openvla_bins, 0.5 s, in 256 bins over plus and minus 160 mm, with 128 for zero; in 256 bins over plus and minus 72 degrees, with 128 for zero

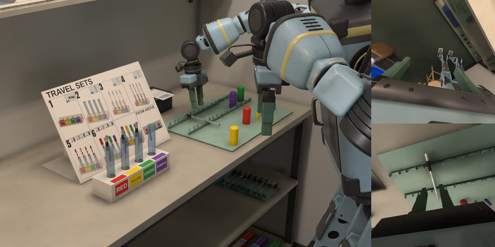R 45 -75 1994, 13 95 29, 61 -31 73, 30. L 165 -12 1102, -1 92 40, 6 -39 92, 110. Base. Camera 807, 1 -92 -40

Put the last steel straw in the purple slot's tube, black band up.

106 121 144 137 123 139 70 128 128 128 128 128 128 255 128 128 128
